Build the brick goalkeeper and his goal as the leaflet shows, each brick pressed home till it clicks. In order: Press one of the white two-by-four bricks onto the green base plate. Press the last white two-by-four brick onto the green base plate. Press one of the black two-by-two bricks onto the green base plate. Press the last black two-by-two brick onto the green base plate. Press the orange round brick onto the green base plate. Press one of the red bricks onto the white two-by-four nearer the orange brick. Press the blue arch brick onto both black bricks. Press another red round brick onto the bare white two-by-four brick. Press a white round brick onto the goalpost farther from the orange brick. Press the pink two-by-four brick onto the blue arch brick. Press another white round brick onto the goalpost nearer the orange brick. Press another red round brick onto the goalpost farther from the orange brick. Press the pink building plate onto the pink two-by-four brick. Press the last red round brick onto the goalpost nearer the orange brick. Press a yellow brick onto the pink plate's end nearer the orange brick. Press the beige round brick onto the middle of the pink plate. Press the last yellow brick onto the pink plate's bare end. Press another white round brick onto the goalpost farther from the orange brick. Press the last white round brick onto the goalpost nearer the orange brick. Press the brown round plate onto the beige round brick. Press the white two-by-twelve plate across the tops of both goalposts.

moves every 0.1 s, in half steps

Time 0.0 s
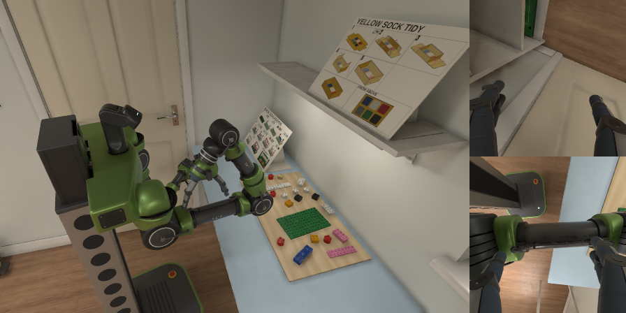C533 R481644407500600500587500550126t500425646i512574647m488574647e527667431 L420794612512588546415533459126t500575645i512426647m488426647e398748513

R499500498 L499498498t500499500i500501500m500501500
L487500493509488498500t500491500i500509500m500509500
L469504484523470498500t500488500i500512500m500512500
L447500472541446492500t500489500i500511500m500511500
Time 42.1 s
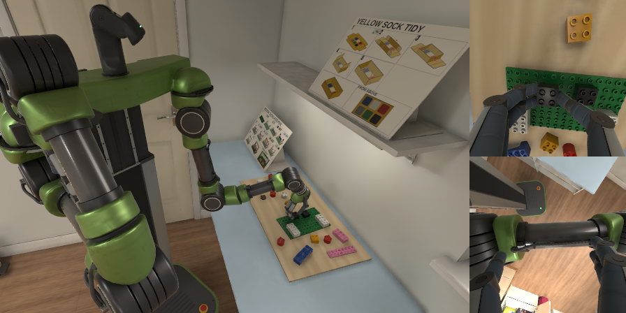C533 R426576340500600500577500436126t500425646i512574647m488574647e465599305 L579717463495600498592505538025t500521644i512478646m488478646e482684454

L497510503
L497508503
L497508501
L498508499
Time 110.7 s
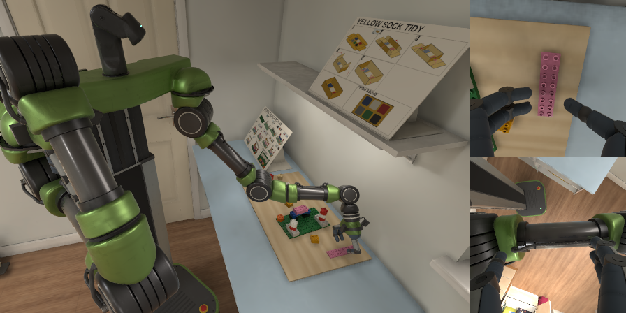C533 R426576340500600500577500436126t500425646i512574647m488574647e465599305 L620719418500600500526500403043t500531629i512470630m488471631e530661446

L498530499
hold
L496506501
L496500501
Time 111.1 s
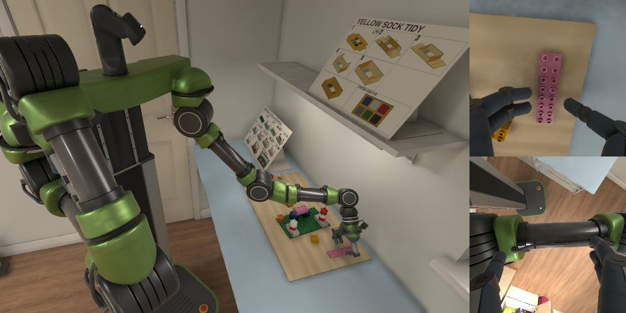C533 R426576340500600500577500436126t500425646i512574647m488574647e465599305 L620722418500600500526500403043t500531629i512470630m488471631e530661446

hold
hold
L500508500t500496500i500504500m500504500
L500520500t500497499i500502499m500502499
L500530500t500491496i500506498m500507498
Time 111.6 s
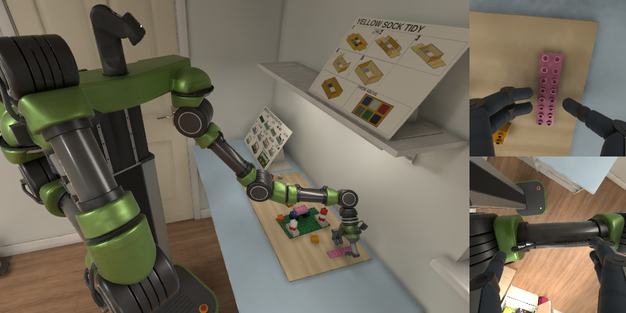C533 R426576340500600500577500436126t500425646i512574647m488574647e465599305 L620724418500600500526500403039t500528629i512472630m488473630e530661446

L498532499t500498500i500501500m500501500
L497522501t500493498i500506499m500506499
Lt500502502i500499501m500499501
Li500500501m500499501
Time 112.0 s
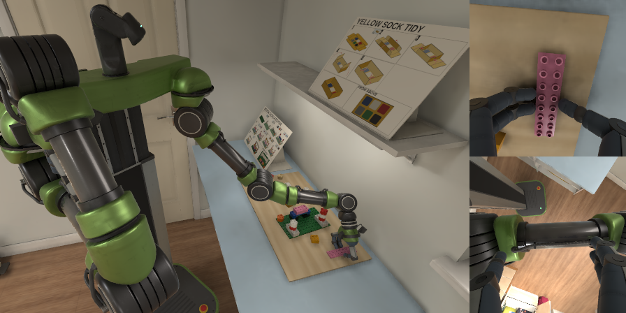C533 R426576340500600500577500436126t500425646i512574647m488574647e465599305 L620728418500600500526500403029t500523627i512476629m488477630e531660446

Lt500504503
Lt500505503
Lt500499503i500504501m500503501
L498498499t500497501m500505500
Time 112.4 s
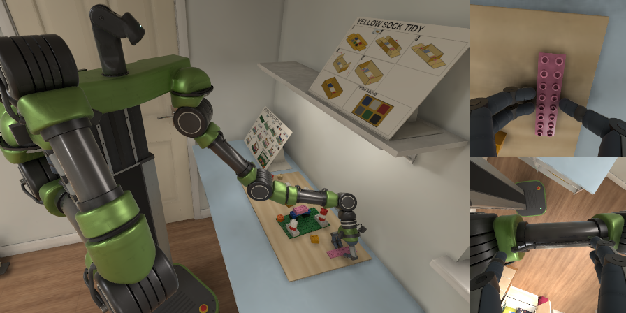C533 R426576340500600500577500436126t500425646i512574647m488574647e465599305 L620728418500600499526499403031t500524629i512476631m488476631e531660446

L498494499t500496501i500505500
Lt500501501i500500499m500502500
Lt500499499i500502499m500501499
L496496501t500497498i500503499m500502499
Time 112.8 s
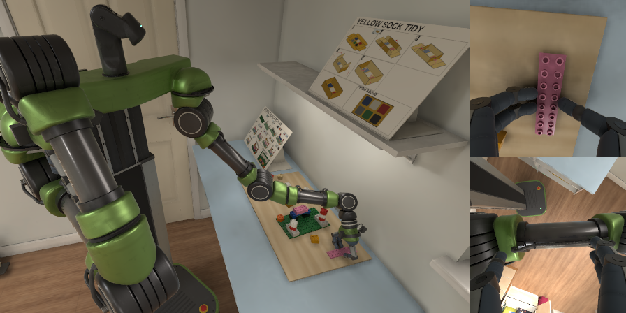C533 R426576340500600500577500436126t500425646i512574647m488574647e465599305 L620727418500600500526500403027t500523630i512478631m488478631e531660446

hold
hold
L497496501t500497499i500502499m500502499
Li500502499
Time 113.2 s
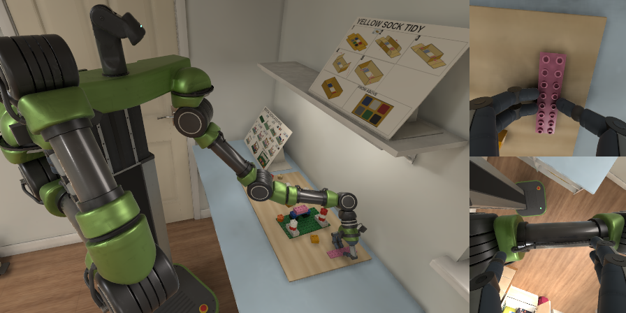C533 R426576340500600500577500436126t500425646i512574647m488574647e465599305 L620727418500600500526500403022t500519628i512480630m488480630e530660446

L497496501m500502500
L498496499t500498500i500503499
L498494499t500497499m500503499
Li500504499
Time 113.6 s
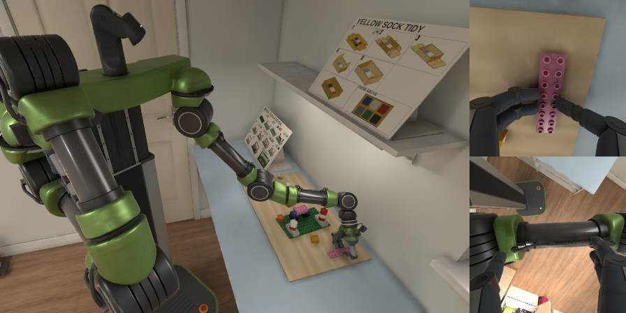C533 R426576340500600500577500436126t500425646i512574647m488574647e465599305 L620726418500600500526500403021t500519628i512481630m488481630e530660446

L498492499t500496499m500504499
L497490501t500496498
L497488501t500495498
L496488501
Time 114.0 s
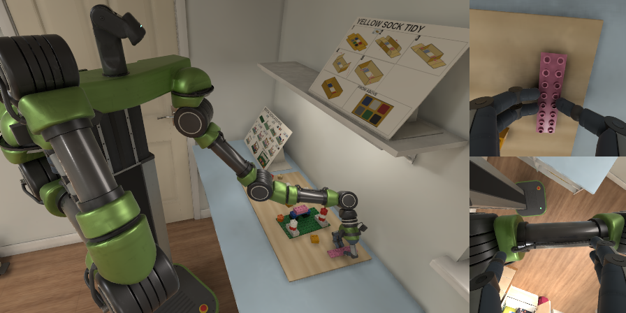C533 R426576340500600500577500436126t500425646i512574647m488574647e465599305 L620725418500600500526500403021t500519629i512481630m488481630e530660446

L496482501
L494464504
L490442511
L473420537501498498500
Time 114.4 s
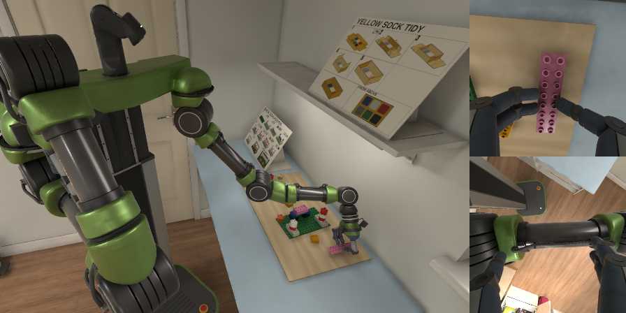C533 R426576340500600500577500436126t500425646i512574647m488574647e465599305 L619719419500600500526500403021t500519629i512481630m488481630e529661446

L451408564500496500500
L428414594498494499500
L415428613498492499500
L406448627497492501500
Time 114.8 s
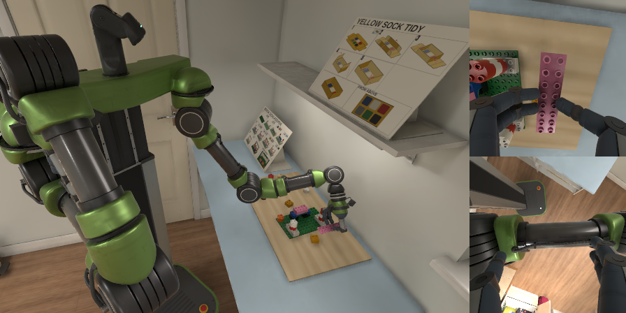C533 R426576340500600500577500436126t500425646i512574647m488574647e465599305 L608704436501600499530498405021t500519629i512481630m488481630e519669452

L403464630499492502500
L404480628499492502500
L408494621499492502500
L422508607499492502500
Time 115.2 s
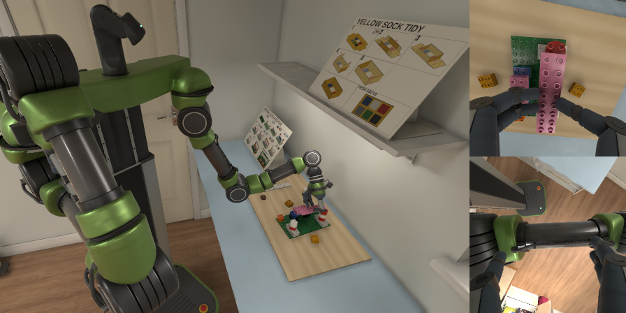C533 R426576340500600500577500436126t500425646i512574647m488574647e465599305 L592701457501600498534498406021t500519629i512481630m488481630e507676460

L437522586500494500500
L458532555
L476534528
L490524509
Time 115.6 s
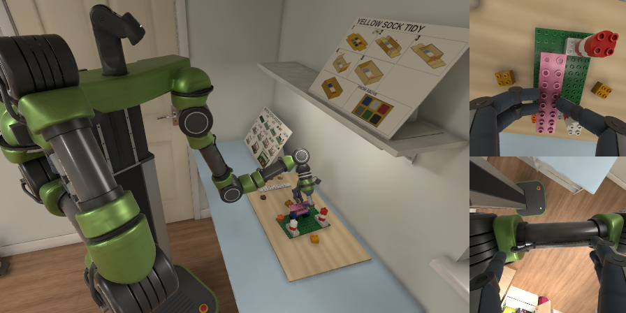C533 R426576340500600500577500436126t500425646i512574647m488574647e465599305 L585706467502600498536497407021t500519629i512481630m488481630e499679462

hold
hold
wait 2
L497502501497498501500
L497506501
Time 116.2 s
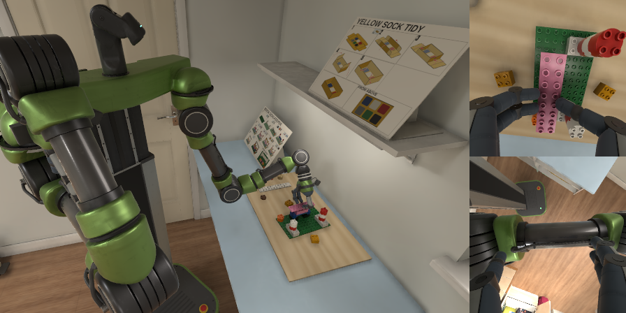C533 R426576340500600500577500436126t500425646i512574647m488574647e465599305 L585708467501600498536498407021t500519629i512481630m488481630e499679462

L497508501
L498508499
L498506499
L498504499
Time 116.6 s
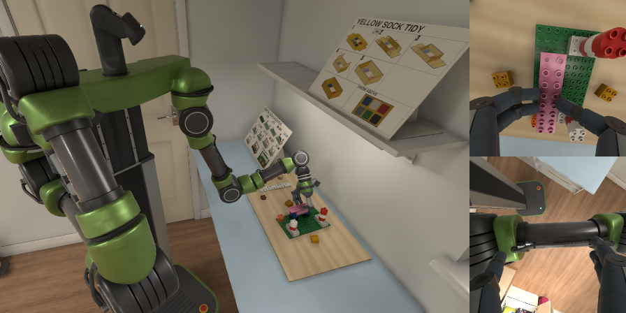C533 R426576340500600500577500436126t500425646i512574647m488574647e465599305 L585710467501600497537497407021t500519629i512481630m488481630e499679462

L496502501
hold
hold
L498512499
L498522499
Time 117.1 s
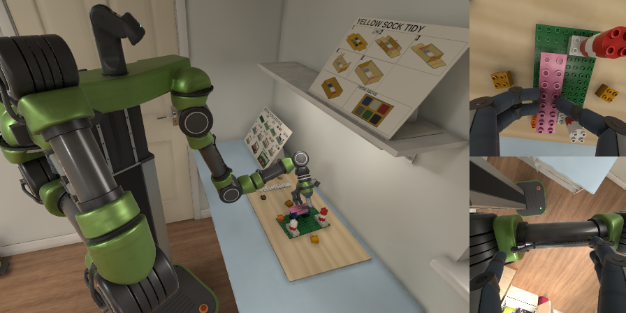C533 R426576340500600500577500436126t500425646i512574647m488574647e465599305 L585710467501600497537497407021t500519628i512481630m488481630e498679462

L498528499
L498532499t500496499i500503500
L498532499499500502500t500498500i500503500m500503500
L497524501
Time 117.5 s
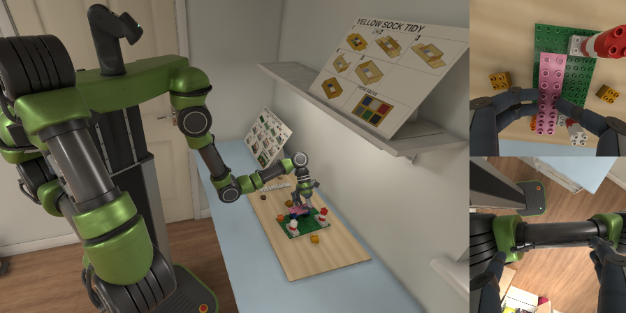C533 R425576340500600500577500436126t500425646i512574647m488574647e465599305 L585711467502600497537496407022t500519627i512480629m488480629e498679462

L497512501
L498500499
L498498499
L498498499
